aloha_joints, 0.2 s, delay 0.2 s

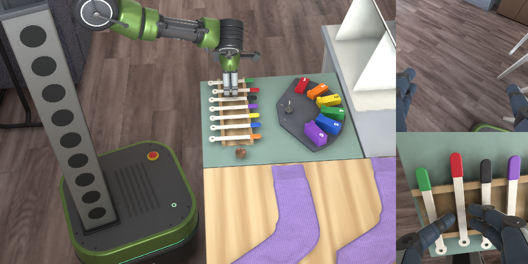R joints 9 -12 81 41 -67 86, 363 -204 804, -2 -3 -100, -36 -93 4, 19, tips 0 -19 145, 12 17 147, -12 17 147. L joints 75 -20 108 54 -110 17, 311 421 991, 69 13 -71, 18 -98 0, 126, tips 0 75 145, 12 -74 147, -12 -74 147. Torso joints 819. Base. Camera -58 -1256 1780, 20 67 -71, 93 -35 -7
[1.316, -0.347, 1.892, 0.942, -1.920, 0.302, 1.00, 0.000, 0.075, 0.145, 0.012, -0.074, 0.147, -0.012, -0.074, 0.147, 0.158, -0.213, 1.419, 0.714, -1.162, 1.498, 0.15, 0.000, -0.019, 0.145, 0.012, 0.017, 0.147, -0.012, 0.017, 0.147, 0.819, 0.000, 0.000, 0.000]

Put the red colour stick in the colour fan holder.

[1.316, -0.347, 1.892, 0.942, -1.920, 0.302, 1.00, 0.000, 0.075, 0.145, 0.012, -0.074, 0.147, -0.012, -0.074, 0.147, 0.157, -0.210, 1.413, 0.715, -1.158, 1.495, 0.08, 0.000, -0.014, 0.145, 0.012, 0.012, 0.147, -0.012, 0.012, 0.147, 0.819, 0.000, 0.000, 0.000]
